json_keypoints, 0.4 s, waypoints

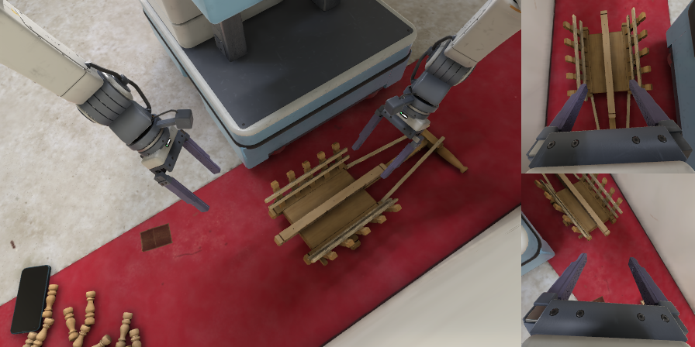R 446 -392 289, 45 27 -85, 75 -63 20, 80. L 544 -50 189, 4 -55 -83, -100 -6 0, 80. Camera 758 -392 875, -42 15 -89, 52 85 -10
{"right": {"points": [391.8, -424.1, 391.0, 408.7, -360.7, 278.8, 483.8, -423.6, 299.1]}, "left": {"points": [539.2, 16.6, 288.5, 493.7, -53.0, 188.7, 593.5, -46.8, 188.8]}}

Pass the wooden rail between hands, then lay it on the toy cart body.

{"right": {"points": [391.8, -424.1, 391.1, 408.7, -360.8, 278.8, 483.7, -423.6, 299.2]}, "left": {"points": [538.9, 18.4, 293.7, 492.9, -51.2, 194.0, 592.7, -45.2, 193.9]}}
